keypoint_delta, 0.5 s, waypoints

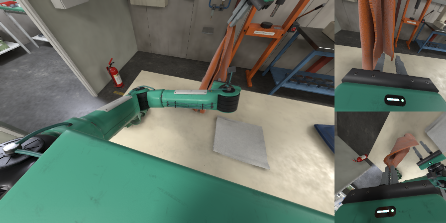R 239 142 504, -22 92 33, 49 40 -78, 4. L 285 377 452, 32 33 89, 94 0 -34, 30. Base. Head 17 54. Camera 1490, 0 82 58, 100 0 0

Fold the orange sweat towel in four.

R500500500503501496498498503 L504505513501501501502501501 B500500500
